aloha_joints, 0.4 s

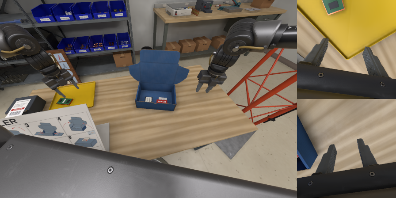R joints 113 27 -117 99 -71 16 -23, 548 -226 136, 3 0 -100, 7 -100 0, 44. L joints 126 71 -130 104 -82 10 4, 422 536 116, 0 -1 -100, 90 -44 0, 72. Torso joints 672. Base. Head 10 54. Camera 122 13 559, 59 10 -80, 17 -98 0
[2.200, 1.240, -2.268, 1.819, -1.430, 0.171, 0.063, 0.65, 1.971, 0.470, -2.040, 1.732, -1.231, 0.281, -0.406, 0.40, 0.672, 0.000, 0.000, 0.000, 0.175, 0.934]

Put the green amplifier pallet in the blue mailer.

[2.105, 1.342, -2.279, 1.568, -1.386, 0.116, 0.258, 0.65, 1.971, 0.471, -2.040, 1.732, -1.231, 0.281, -0.406, 0.40, 0.672, 0.000, 0.000, 0.000, 0.174, 0.934]
